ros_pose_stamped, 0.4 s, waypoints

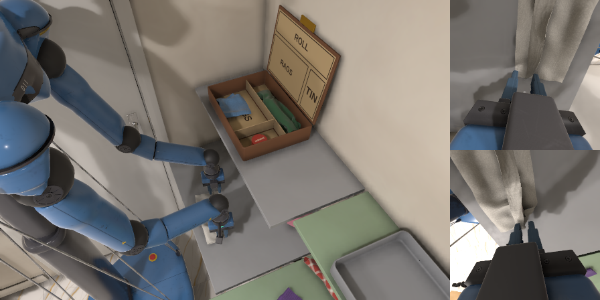R 436 -121 39, 0 0 -100, 98 -21 0, 16. L 479 89 38, 0 0 -100, -98 20 0, 30. Base. Camera 303 -669 1196, 20 63 -75, 93 -36 -5
right_pose: {position: {x: 0.4359, y: -0.1215, z: 0.0385}, orientation: {x: 0.776, y: 0.630, z: 0.001, w: 0.002}}
right_gripper: {position: 0.0158}
left_pose: {position: {x: 0.4785, y: 0.0885, z: 0.0375}, orientation: {x: -0.633, y: 0.774, z: 0.000, w: 0.000}}
left_gripper: {position: 0.0298}
base: {forward: 0.0000, left: 0.0000, turn_left: 0.000}

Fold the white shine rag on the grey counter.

right_pose: {position: {x: 0.4476, y: -0.1238, z: 0.0407}, orientation: {x: 0.776, y: 0.631, z: 0.013, w: 0.008}}
right_gripper: {position: 0.0296}
left_pose: {position: {x: 0.4907, y: 0.0862, z: 0.0396}, orientation: {x: -0.633, y: 0.774, z: -0.008, w: 0.010}}
base: {forward: -0.0001, left: 0.0000, turn_left: 0.000}
